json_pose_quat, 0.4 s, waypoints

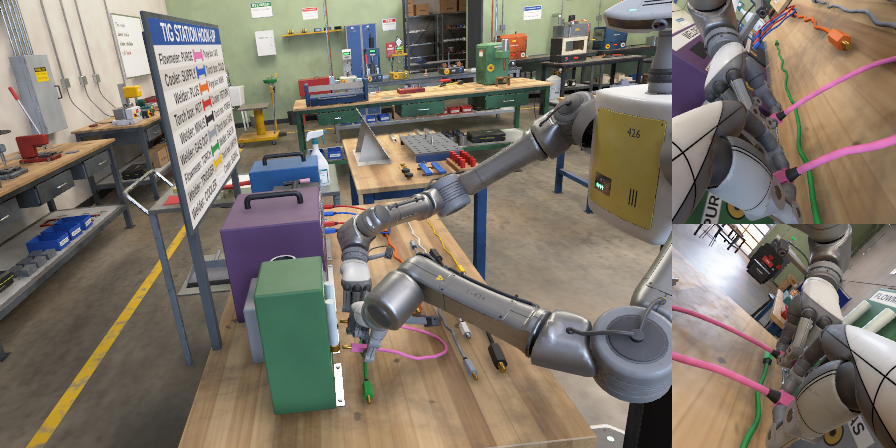R 705 21 52, 16 38 -91, 4 92 39, 3, tips 18 38 122, 19 66 122, 7 48 68, -11 47 60. L 704 116 50, 25 -10 -96, -10 99 -13, 4, tips 17 -36 122, 21 -64 122, 7 -48 68, -11 -47 60. Base. Camera 753 936 650, -2 -93 -36, -99 6 -9
{"right": {"position": [0.705, 0.021, 0.052], "rotation": [0.073, 0.033, 0.977, 0.197], "gripper": 0.003, "thumb": [0.018, 0.038, 0.122], "index": [0.019, 0.066, 0.122], "middle": [0.007, 0.048, 0.068], "ring": [-0.011, 0.047, 0.060]}, "left": {"position": [0.704, 0.116, 0.050], "rotation": [0.124, -0.057, 0.989, -0.060], "gripper": 0.004, "thumb": [0.017, -0.036, 0.122], "index": [0.021, -0.064, 0.122], "middle": [0.007, -0.048, 0.068], "ring": [-0.011, -0.047, 0.060]}, "base": [0.000, 0.000, 0.000]}

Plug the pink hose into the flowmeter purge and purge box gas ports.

{"right": {"position": [0.704, 0.023, 0.054], "rotation": [0.074, 0.034, 0.977, 0.196], "gripper": 0.000, "thumb": [0.019, 0.056, 0.114], "index": [0.022, 0.051, 0.116], "middle": [0.007, 0.049, 0.068], "ring": [-0.011, 0.046, 0.060]}, "left": {"position": [0.705, 0.116, 0.050], "rotation": [0.124, -0.058, 0.989, -0.059], "gripper": 0.000, "thumb": [0.019, -0.055, 0.114], "index": [0.022, -0.048, 0.114], "middle": [0.007, -0.048, 0.069], "ring": [-0.011, -0.046, 0.061]}}
